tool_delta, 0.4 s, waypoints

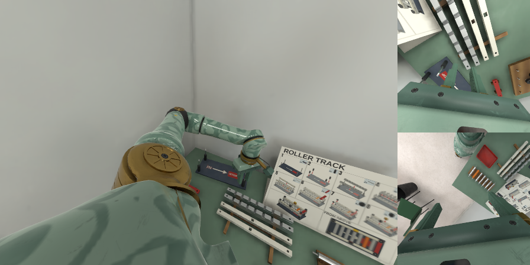R 362 88 -139, 0 100 0, -31 0 95, 110. L 198 487 391, 0 100 0, -94 0 -33, 29. Base. Head 72 32. Camera 1443, 0 53 85, 100 0 0

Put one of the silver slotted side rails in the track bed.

R500500500 L549456534501500437500 E500500
